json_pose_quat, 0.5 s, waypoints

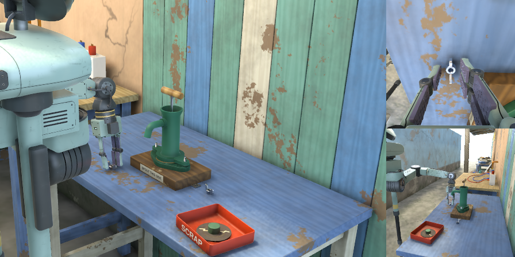R 569 317 26, 0 -19 -98, 100 3 0, 34. Base. Camera -288 -1020 727, 63 70 -34, 75 -66 4
{"arm": {"position": [0.569, 0.317, 0.026], "rotation": [0.069, 0.693, 0.714, -0.068], "gripper": 0.034}, "base": [0.000, 0.000, 0.000]}

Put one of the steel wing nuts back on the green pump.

{"arm": {"position": [0.569, 0.317, 0.021], "rotation": [0.069, 0.691, 0.717, -0.067], "gripper": 0.000}}
